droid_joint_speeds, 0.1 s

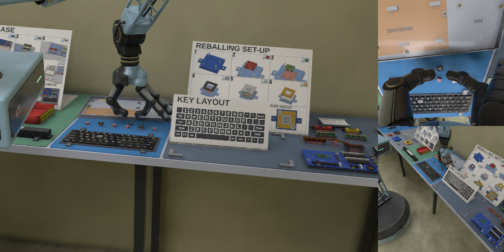R joints -25 68 53 101 108 -52 -50, 386 593 30, 4 0 -100, 95 -30 4, 22, tips 0 -24 158, 30 125 157, 0 21 160, -30 125 157. Torso joints 537. Camera 330 -729 501, 18 92 -35, 98 -17 6

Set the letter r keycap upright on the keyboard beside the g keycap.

[-0.03, 0.01, -0.03, 0.01, -0.05, 0.02, 0.02, 0.86, 0.000, 0.000, 0.000, 0.000, 0.000, 0.000, 0.000, 0.000, 0.000, 0.000, 0.000, 0.000, 0.000]
